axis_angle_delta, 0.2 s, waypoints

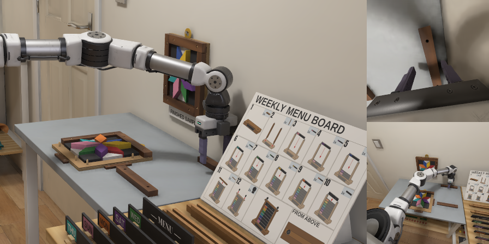R 903 -159 41, 0 0 -100, 98 20 0, 65. Base. Camera 294 -1666 598, 31 91 -27, 95 -31 4

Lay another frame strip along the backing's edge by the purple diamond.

position: 0.1 0.1 -1.6
base: 0.0 0.0 0.0
